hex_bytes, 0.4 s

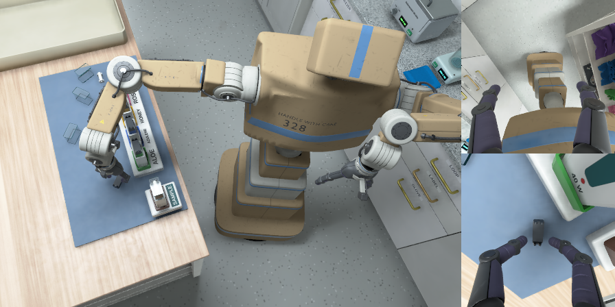R -291 1206 412, 0 100 0, 96 0 -28, 36, tips 0 -27 146, 0 26 147. L 431 959 331, 0 100 0, -100 0 6, 126, tips 0 75 146, 0 -74 147. Base. Camera 1269, 9 91 40, 100 -10 0

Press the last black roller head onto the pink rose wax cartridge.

80E7FE8207FF80380FB81800800800800800800800800800800800800000800800800800800800800800800
